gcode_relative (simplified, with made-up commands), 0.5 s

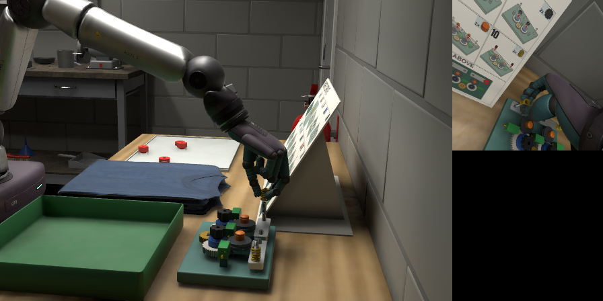R 698 -123 102, 0 0 -100, 100 -9 0, 7, tips 15 36 124, 24 57 125, 6 57 125, -10 43 56, -22 42 51. Base. Camera 733 -1094 412, -11 97 -24, 99 11 2

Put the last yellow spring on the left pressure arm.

G91 G1 X-0.3 Y0.3 Z-7.7 A0.7 B-0.1 C0.0 S0.0
